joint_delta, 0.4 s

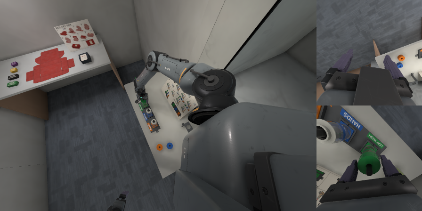R joints 61 47 -130 58 -27 8 -150, 396 -498 134, 0 0 -100, 100 -9 0, 67. L joints -20 2 -3 122 3 -102 1, 315 235 314, 0 0 -100, 0 -100 0, 94. Torso joints 763. Base. Head -80 66. Camera 171 -58 1073, 7 -40 -91, -98 -18 0

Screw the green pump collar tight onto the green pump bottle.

R502498496501500501487493 E501500
